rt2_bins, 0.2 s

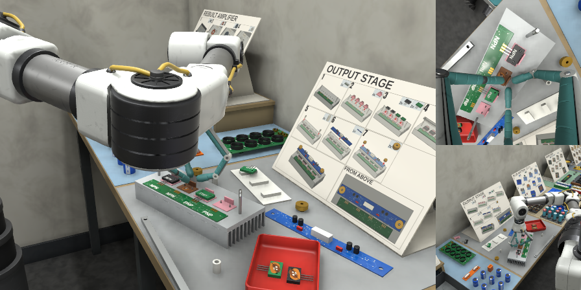R 392 -299 818, 0 0 -100, 99 17 0, 18, tips 0 -15 167, 13 7 167, -13 8 167. Base. Camera -59 -1003 1246, 55 75 -36, 80 -59 0

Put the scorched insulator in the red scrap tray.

0 128 128 123 128 128 128 229 128 128 128 128 128 128 128 128 128 128 128 128
